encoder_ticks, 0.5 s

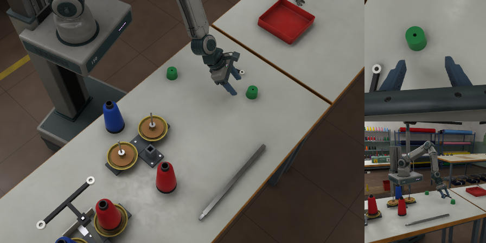R joints -34 53 -33 105 123 23 72, 686 108 62, 59 12 -80, 19 -98 0, 65. Torso joints 536. Base. Camera 911 -770 1264, -23 46 -86, 89 46 0
1662,2656,1676,3242,3448,2312,2872,65,536,0,0,2048

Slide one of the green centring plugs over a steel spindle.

1661,2705,1662,3181,3497,2365,2820,68,536,0,0,2048
